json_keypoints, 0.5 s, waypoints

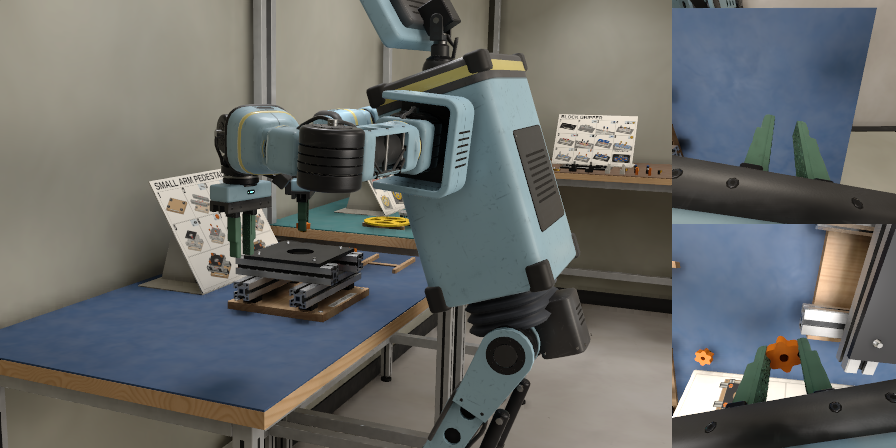R 480 -182 149, 0 -1 -100, -34 94 -1, 30. L 302 414 212, 0 0 -100, 23 97 0, 22. Base. Camera -474 1698 525, 41 -89 -17, -91 -42 1
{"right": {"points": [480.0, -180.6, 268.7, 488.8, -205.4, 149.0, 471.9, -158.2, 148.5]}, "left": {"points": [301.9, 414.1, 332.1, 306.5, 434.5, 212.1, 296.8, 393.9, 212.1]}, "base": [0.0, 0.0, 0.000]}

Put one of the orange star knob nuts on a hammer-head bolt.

{"right": {"points": [471.1, -70.2, 288.7, 479.6, -78.0, 168.8, 464.7, -63.6, 168.6]}, "left": {"points": [301.9, 414.4, 331.9, 306.5, 434.6, 211.9, 296.8, 394.1, 211.9]}}
